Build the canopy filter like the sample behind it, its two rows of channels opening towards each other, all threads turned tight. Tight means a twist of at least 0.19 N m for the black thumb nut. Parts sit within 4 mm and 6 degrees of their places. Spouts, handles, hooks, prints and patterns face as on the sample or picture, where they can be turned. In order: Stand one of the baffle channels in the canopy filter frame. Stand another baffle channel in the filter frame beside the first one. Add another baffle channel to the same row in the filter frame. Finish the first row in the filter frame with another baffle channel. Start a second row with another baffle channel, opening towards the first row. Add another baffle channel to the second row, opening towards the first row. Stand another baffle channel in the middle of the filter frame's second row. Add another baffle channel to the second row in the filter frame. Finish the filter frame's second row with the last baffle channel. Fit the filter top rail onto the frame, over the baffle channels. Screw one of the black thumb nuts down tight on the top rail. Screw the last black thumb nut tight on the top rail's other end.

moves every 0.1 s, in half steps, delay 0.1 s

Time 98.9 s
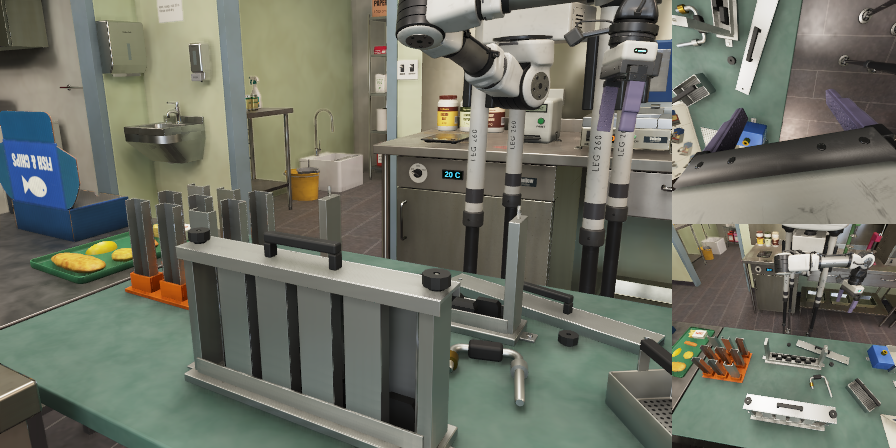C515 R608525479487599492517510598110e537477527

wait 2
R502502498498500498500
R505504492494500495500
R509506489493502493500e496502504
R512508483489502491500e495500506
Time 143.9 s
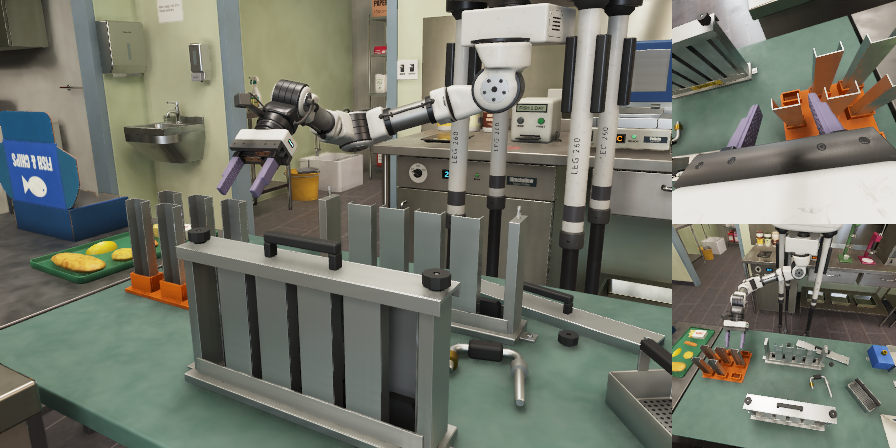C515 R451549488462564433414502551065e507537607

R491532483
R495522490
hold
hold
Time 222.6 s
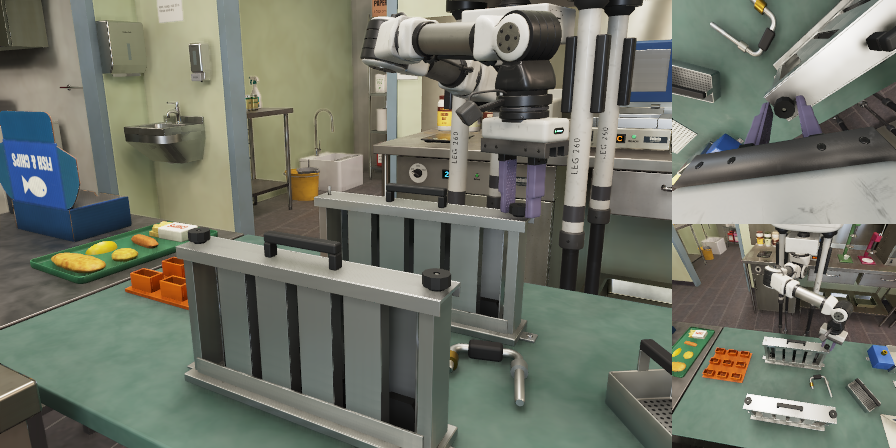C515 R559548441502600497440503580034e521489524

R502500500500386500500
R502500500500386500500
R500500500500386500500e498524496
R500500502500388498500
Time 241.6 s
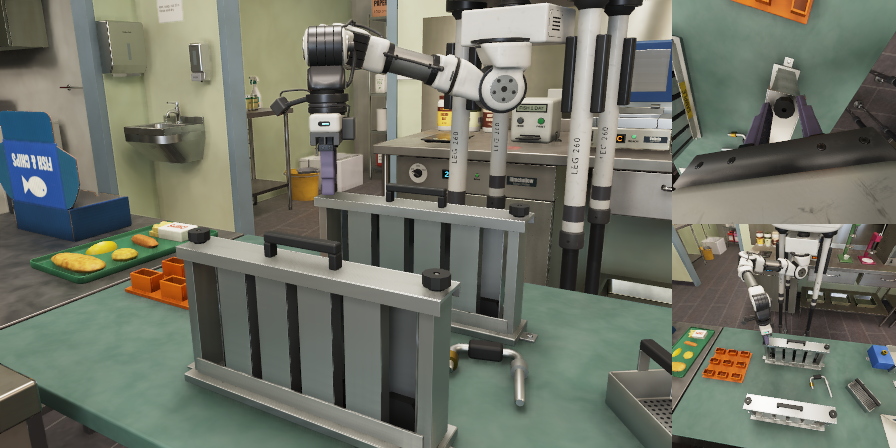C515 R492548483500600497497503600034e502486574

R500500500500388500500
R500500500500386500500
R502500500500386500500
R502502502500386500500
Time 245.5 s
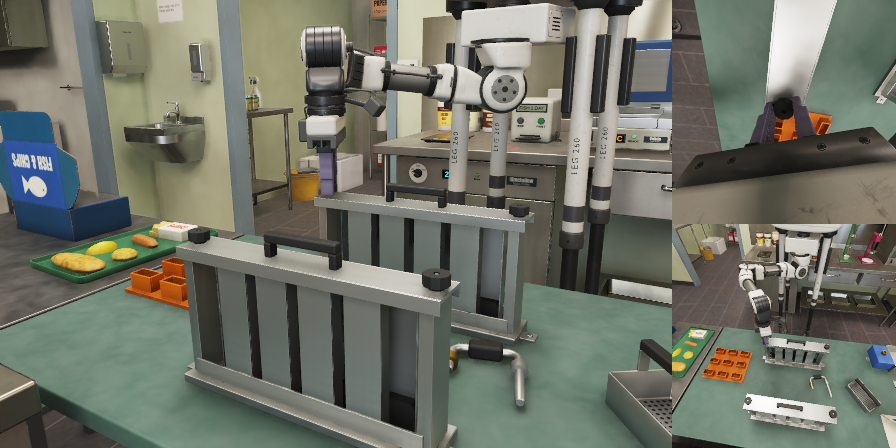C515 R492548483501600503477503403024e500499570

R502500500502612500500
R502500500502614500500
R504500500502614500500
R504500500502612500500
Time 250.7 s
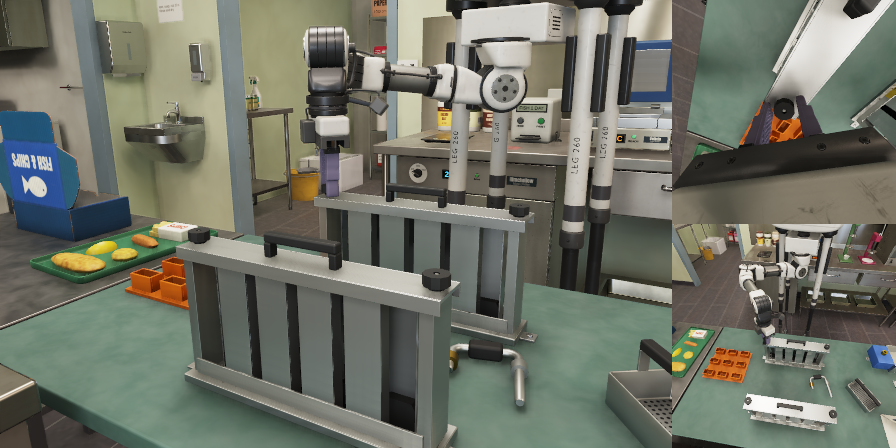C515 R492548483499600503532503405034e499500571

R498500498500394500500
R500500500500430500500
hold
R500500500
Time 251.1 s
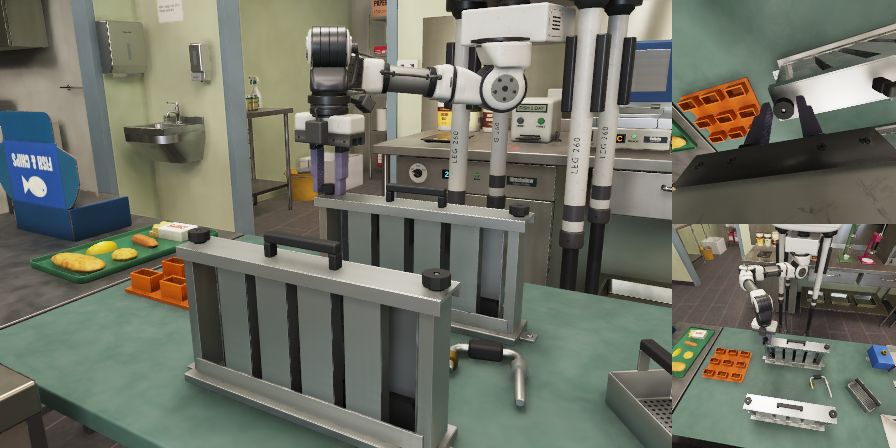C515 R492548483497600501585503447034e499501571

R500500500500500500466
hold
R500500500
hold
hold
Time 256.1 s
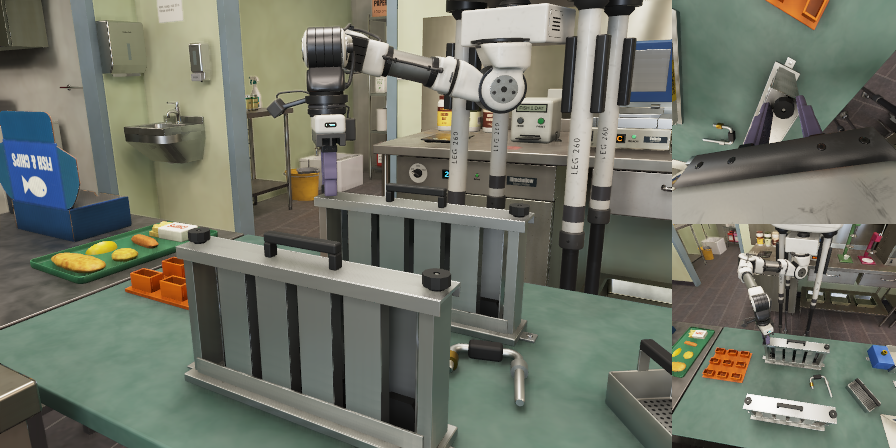C515 R492548483500600497478503598034e501489574

R502502498500386500500
R502500500500386500500e494528495
R500500502500386500500
R500500502500388498500
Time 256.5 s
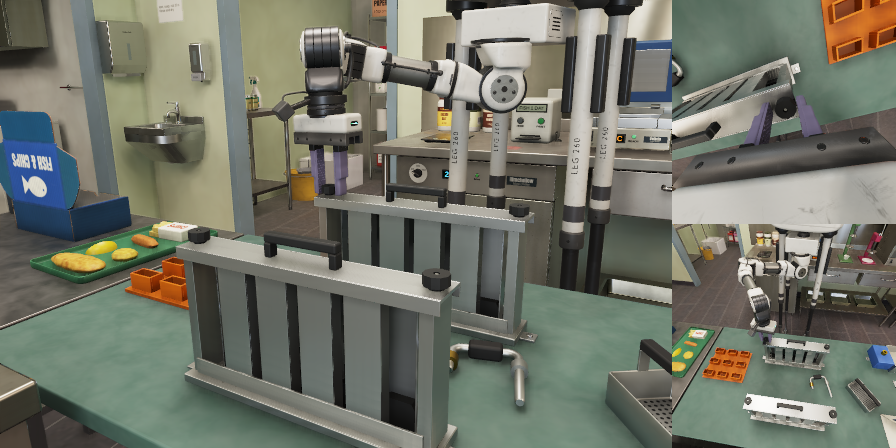C515 R492548483502600498415503553034e500493573

R500502500500388500500
R500500500500386500500
R500500500500386500500
R500500502500386498500
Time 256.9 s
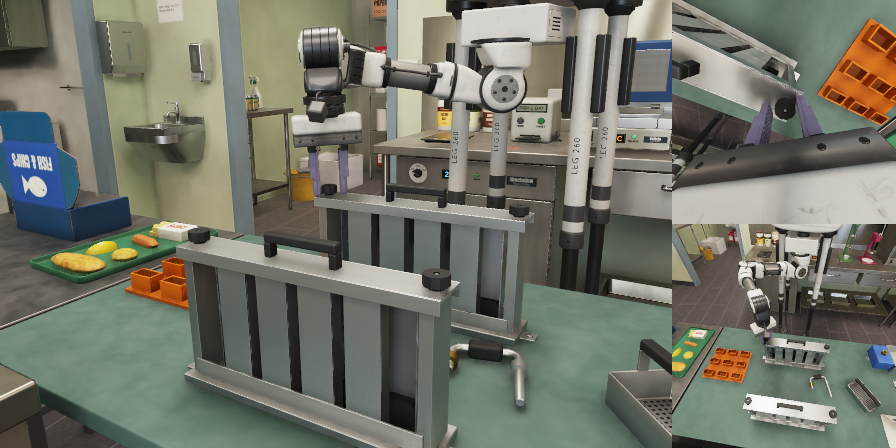C515 R492548483503600501403503478034e500497572

R500500500500388500500
R500500500500388500500
R500500500500386500500
R500500502500386498500
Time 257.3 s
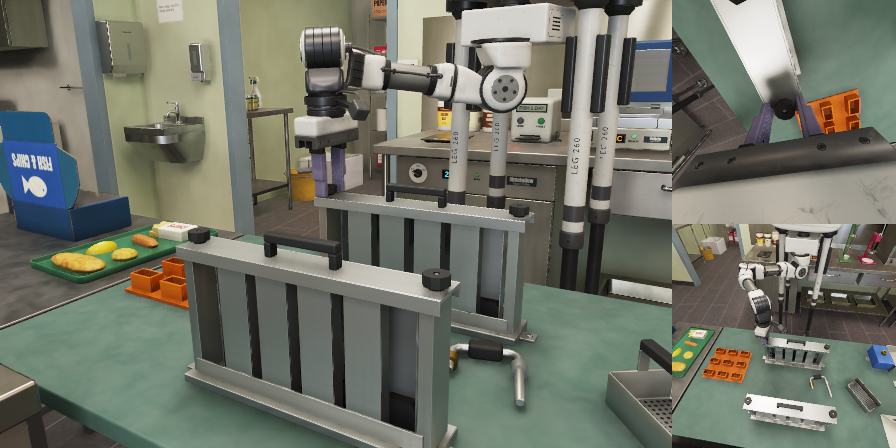C515 R492548483502600503447503416034e500498571

R498500502500386500500
R498500500500394500500
R500500500500430500500
hold
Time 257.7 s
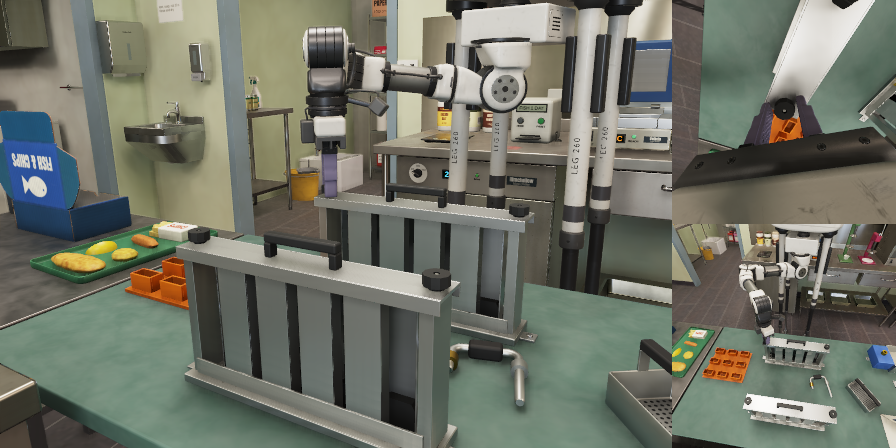C515 R492548483499600503518503402034e499500570

hold
R498500500500500500466
hold
hold
hold
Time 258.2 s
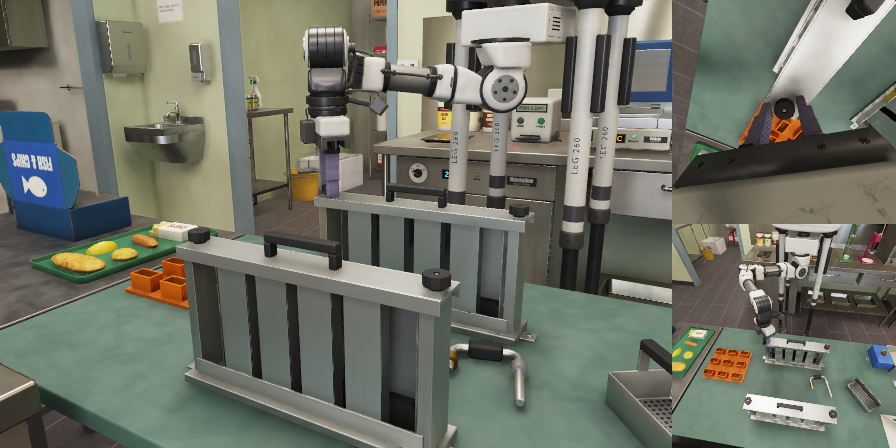C515 R492548483499600503524504403028e499500570

hold
hold
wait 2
R502500500500546500500
R502500500500590500500
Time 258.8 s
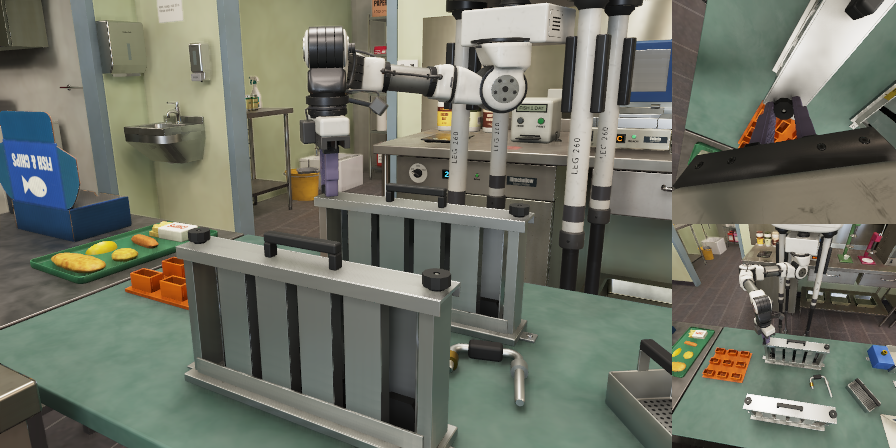C515 R492548483499600503523503403024e499500570

R502500500500616500500
R502500500500616500500
R502500500500616500500e500498504
R502500500500616500500
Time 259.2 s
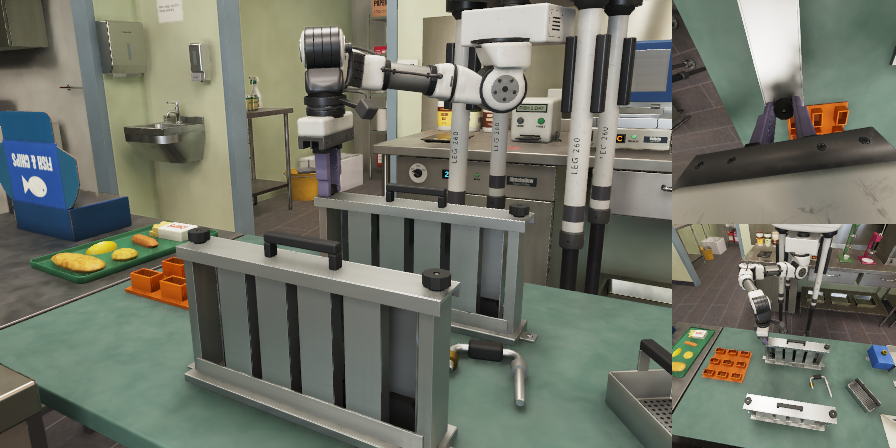C515 R492548483502600503448503415024e500498571

R502500500500618500500
R502500500500618500500
R502500500500618500500
R504500500500616500500
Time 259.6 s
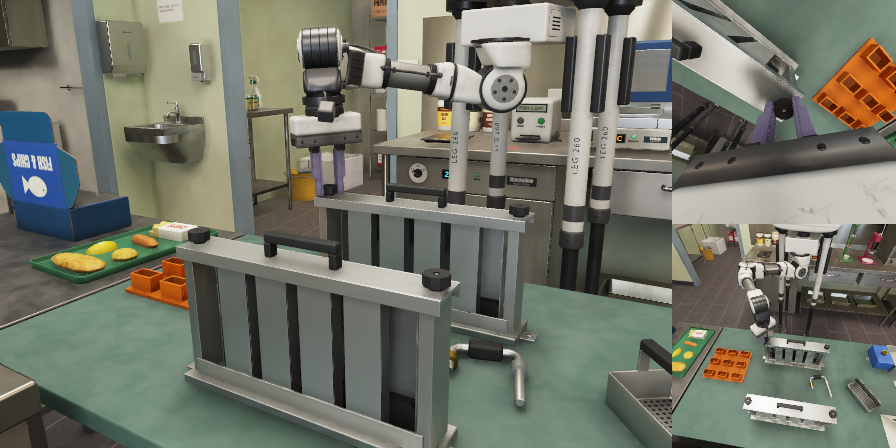C515 R492548483503600500402503480024e500497572

R504500500500616500500
R504500500500616500500
R502500500500618500500
R502500500500618500500
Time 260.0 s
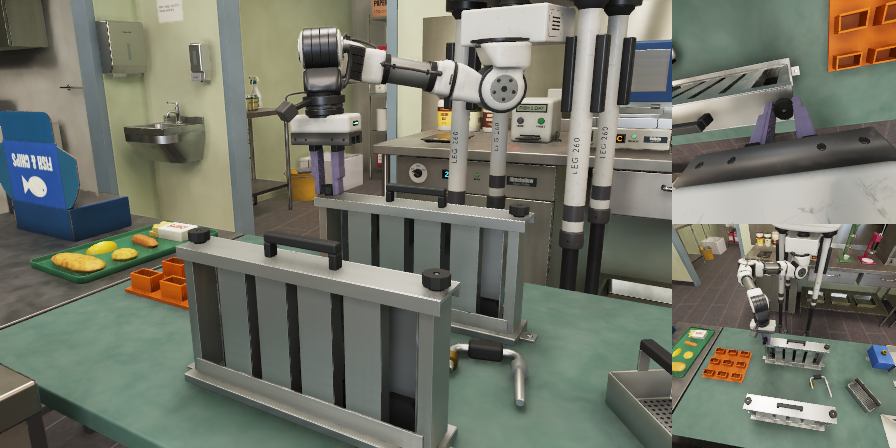C515 R492548483502600498418503557024e500494573

R502500500500616500500
R502500498500616500500
R502500498500616500500
R502500498500618500500
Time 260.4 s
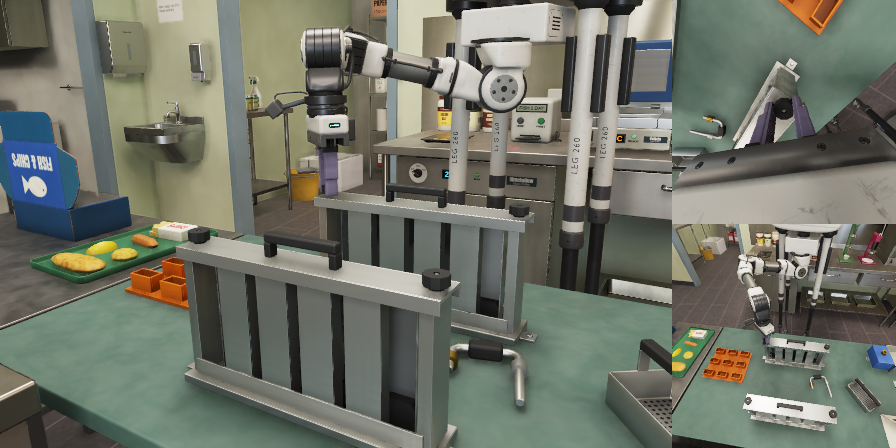C515 R492548483500600497485503599024e501490574

R502500498500618500500
R502500498500610500500e506482497
R502500498500574500500
hold
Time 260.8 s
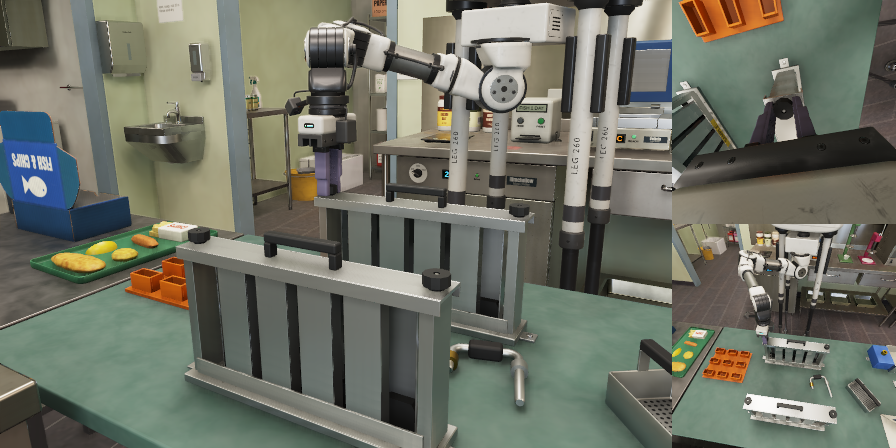C515 R492548483498600498557503582024e502485574

hold
hold
R502500498498504500516
hold
hold
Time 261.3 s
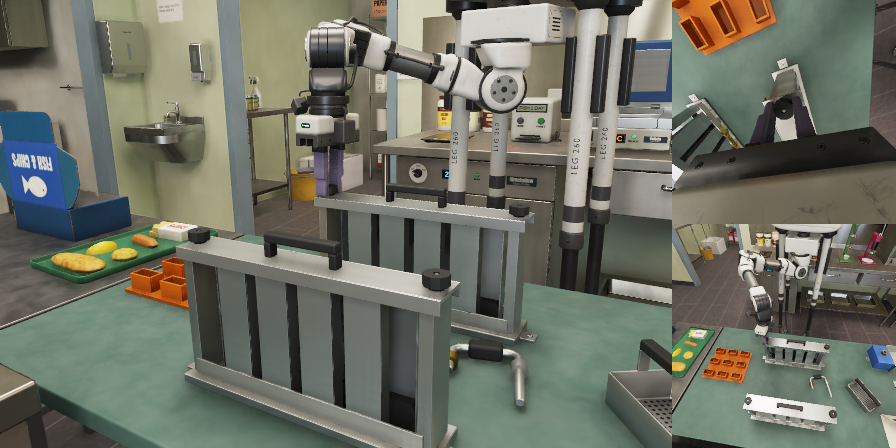C515 R492548483498600498562503579024e503485573

hold
hold
R500500500500500500500
R500490500500500500520
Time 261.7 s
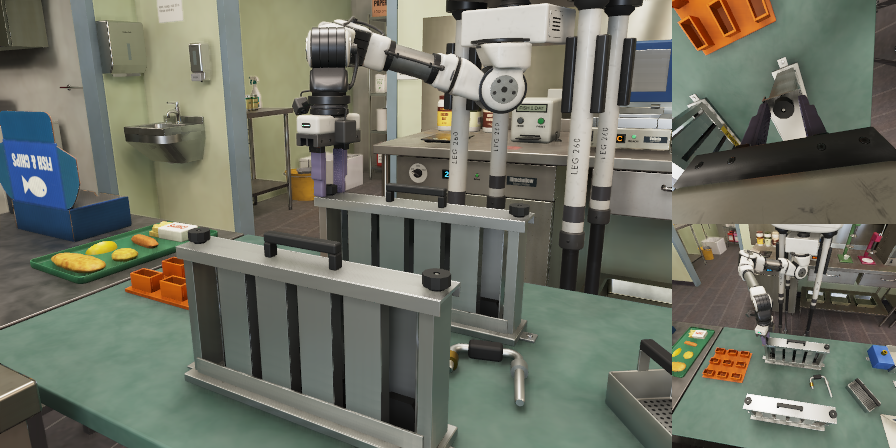C515 R492548483498600497563504578040e503485574

R500472500
R502450504500500500540
R509432511500500500540
R520426520500500500535e502488520
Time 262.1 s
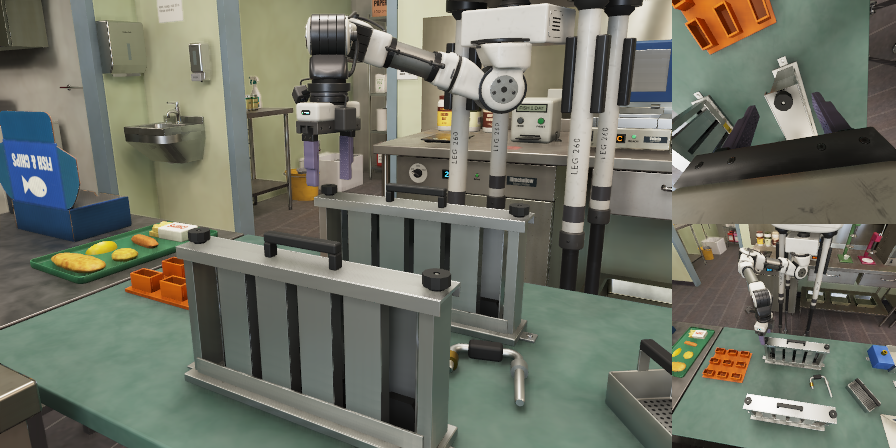C515 R492542484498600497563503578082e503482574

R533430533e501492532
R535446539e503488536
R531458535
R522474524
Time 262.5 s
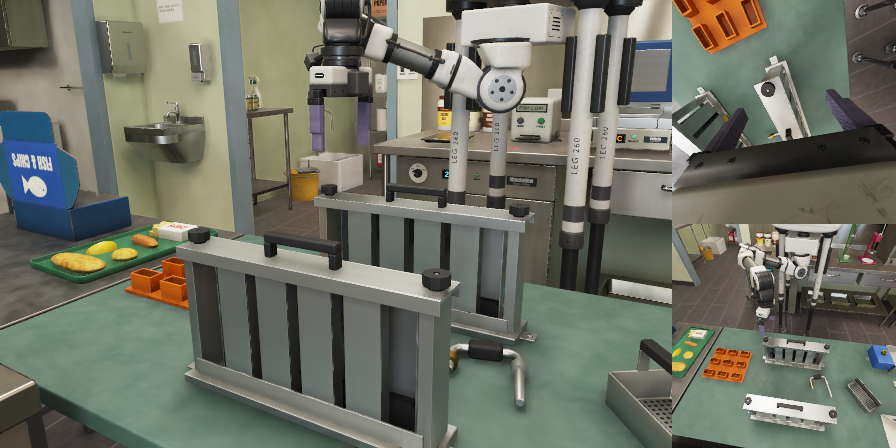C515 R498529490497600497563504578110e504479580

R511488511
hold
hold
hold
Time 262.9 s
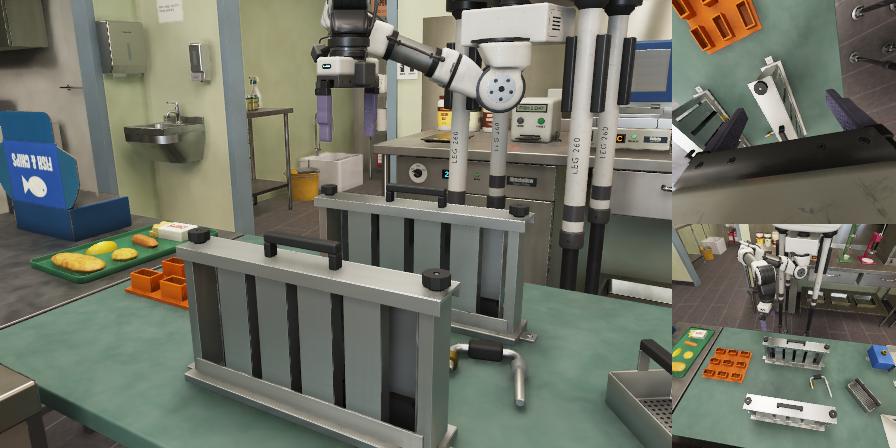C515 R501526492498600497563504578110e505477583

hold
hold
hold
hold
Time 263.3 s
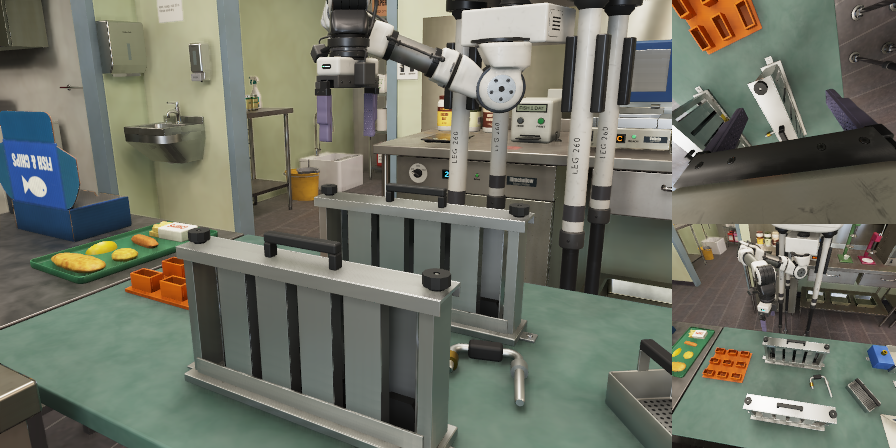C515 R501526492498600497563503578110e505477583

hold
hold
hold
hold
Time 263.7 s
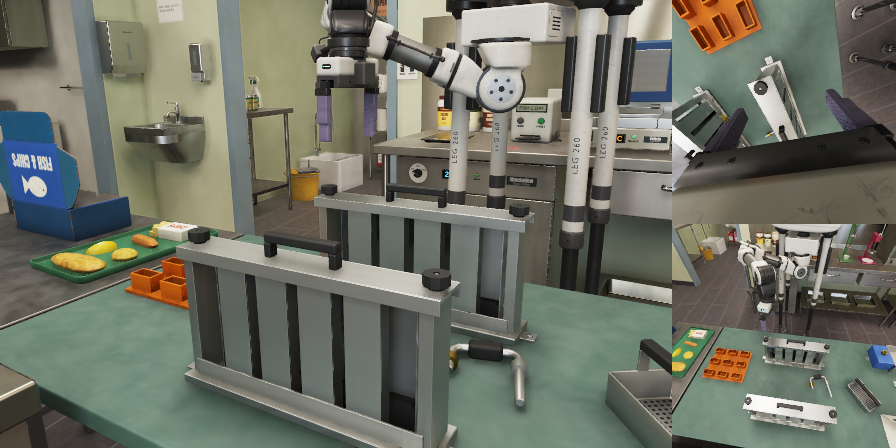C515 R501526492498600497563503578110e505477583

done
